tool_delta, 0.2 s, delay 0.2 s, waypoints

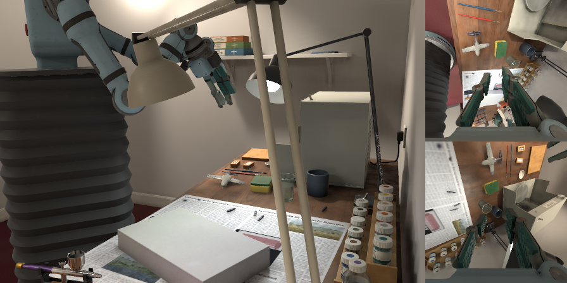R 33 113 1168, 48 81 33, 40 -54 74, 39. L 37 164 1424, 27 85 -44, 90 -39 -20, 23. Camera 462, -1 22 98, 100 3 0

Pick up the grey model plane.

R501497505500499500500 L503497505500500498500
